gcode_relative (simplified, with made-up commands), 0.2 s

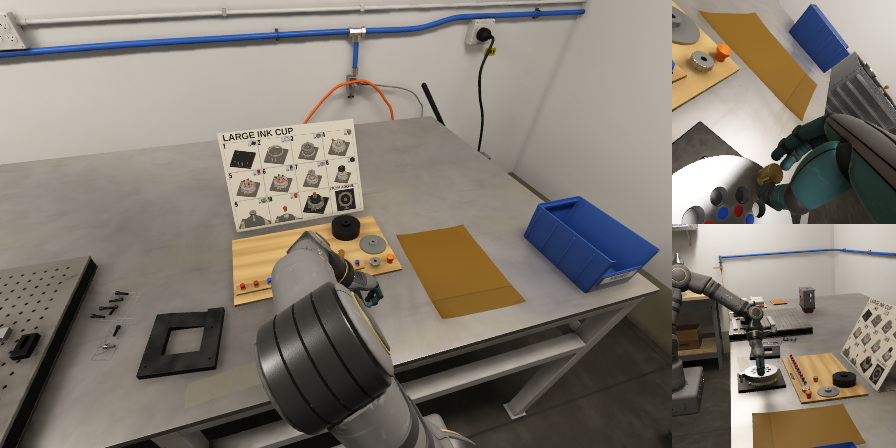R 410 -29 75, 0 0 -100, -8 -100 0, 24, tips 13 21 104, 20 58 105, 5 58 105. Base. Camera 21 137 660, 73 -21 -65, -27 -96 0

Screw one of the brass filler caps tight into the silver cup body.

G91 G1 X-1.1 Y-1.5 Z0.6 A0.0 B0.0 C21.7 S24.6
